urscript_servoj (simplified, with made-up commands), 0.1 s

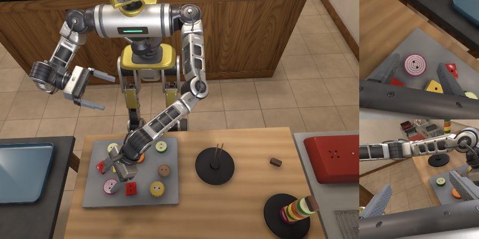R joints 38 36 -14 123 -81 75 -20, 386 -65 1116, 12 93 -34, 99 -14 -4, 110. L joints 69 6 -59 55 -108 58 -22, 633 -59 940, 35 -60 -72, -86 -51 0, 72. Torso joints 402. Camera 881 213 1732, -53 -3 -85, -2 100 -3
right: servoj([0.6651, 0.6219, -0.2492, 2.1451, -1.4092, 1.3176, -0.3519])
right: rq_move(0)
left: servoj([1.1977, 0.1111, -1.0361, 0.9676, -1.8878, 1.0060, -0.3904])
left: rq_move(87)
set_torso([0.402])

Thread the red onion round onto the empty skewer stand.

left: servoj([1.1825, 0.0739, -1.0405, 0.8896, -1.8815, 0.9676, -0.4423])
left: rq_move(93)
